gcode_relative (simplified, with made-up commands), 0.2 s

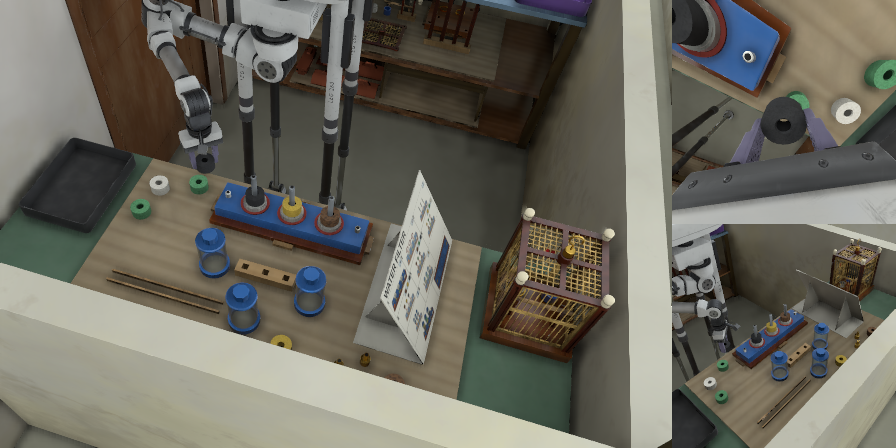R 519 -119 151, 1 0 -100, 69 -73 0, 54. Base. Camera 1562 504 1446, -59 -12 -80, -29 96 7

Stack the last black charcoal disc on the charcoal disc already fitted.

G91 G1 X8.5 Y37.9 Z25.9 A-0.2 B0.1 C3.5 S51.5
